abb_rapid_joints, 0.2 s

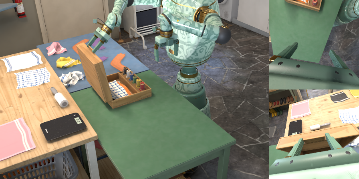R joints 109 -1 -110 57 85 -67 89, 705 10 1156, 76 0 -65, 1 -100 1, 75. L joints 105 69 -82 112 149 -133 4, 405 349 1160, 0 0 -100, -100 0 0, 109. Torso joints 380. Base. Camera 1271 1749 1966, -37 -77 -52, -89 46 -5
T_ROB_R: MoveAbsJ [108.8,-1.5,-109.9,56.6,84.6,-67.1,89.1], vmax, fine, tool0;
T_ROB_R: g_MoveTo 75.1;
T_ROB_L: MoveAbsJ [105.2,69.1,-81.8,112.0,149.3,-132.8,3.6], vmax, fine, tool0;
T_ROB_L: g_MoveTo 109.0;
Set_torso [380.4];
Set_base [0.0,0.0,0.0];

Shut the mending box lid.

T_ROB_R: MoveAbsJ [108.8,-1.1,-109.8,57.1,84.2,-66.7,89.4], vmax, fine, tool0;
T_ROB_R: g_MoveTo 71.1;
